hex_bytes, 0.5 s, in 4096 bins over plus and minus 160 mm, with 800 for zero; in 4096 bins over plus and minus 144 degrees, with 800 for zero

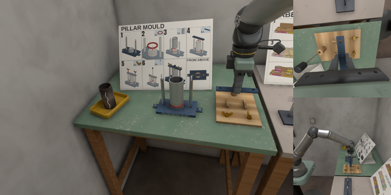R 274 364 535, 0 100 0, -28 0 -96, 22. Camera 460, -6 57 82, 99 11 0

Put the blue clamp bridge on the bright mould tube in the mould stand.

3DB88B3F3800800800FFF
